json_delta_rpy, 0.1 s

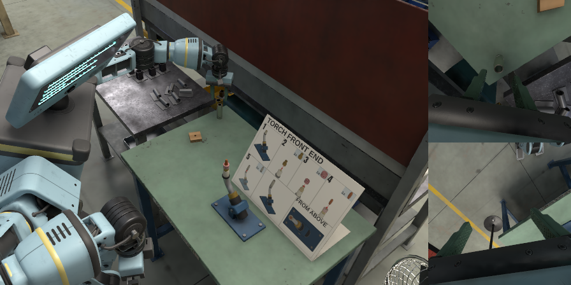R 278 -414 286, 0 0 -100, 0 100 0, 110. L 630 446 114, 1 -1 -100, -92 38 -1, 48. Base. Camera 380 -843 1090, 13 71 -69, 99 -17 0

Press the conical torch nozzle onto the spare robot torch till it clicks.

{"left": {"position": {"x": -0.2, "y": -2.0, "z": -8.9}}}
